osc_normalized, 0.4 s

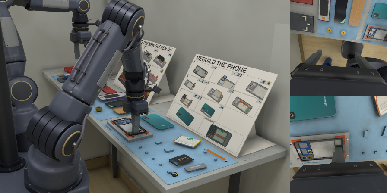R 412 -2 29, 0 0 -100, -6 -100 0, 0. L 355 345 241, 0 0 -100, 0 -100 0, 110. Base. Camera -146 -949 515, 51 80 -31, 85 -53 0

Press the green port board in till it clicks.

[-0.005, -0.053, 0.129, -0.001, -0.005, -0.014, 0.49, 0.004, 0.001, -0.002, 0.000, 0.000, 0.000, -1.00, 0.000, 0.000, 0.000]
